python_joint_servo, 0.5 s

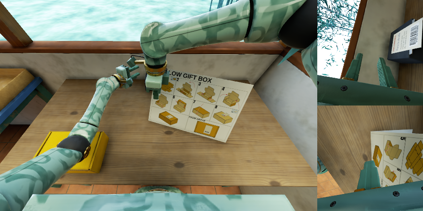R joints 117 7 -112 90 135 -85 18, 461 11 238, 1 1 -100, 99 -13 1, 0. L joints 41 9 -13 67 83 -37 -133, 716 127 178, 80 -58 -14, -17 0 -98, 33. Torso joints 332. Base. Head 0 52. Camera 144 0 581, 61 0 -79, 0 -100 0
right.servo_j([2.038, 0.120, -1.950, 1.563, 2.354, -1.483, 0.311])
right.gripper.move(0.000)
left.servo_j([0.717, 0.151, -0.223, 1.171, 1.441, -0.652, -2.320])
left.gripper.move(0.033)
torso.move(0.332)
base.move(0.000, 0.000, 0.000)
head.move(0.001, 0.908)

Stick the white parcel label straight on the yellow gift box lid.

right.servo_j([2.037, 0.119, -1.950, 1.561, 2.354, -1.484, 0.310])
left.servo_j([0.512, -0.016, -0.242, 1.326, 0.862, -0.423, -2.065])
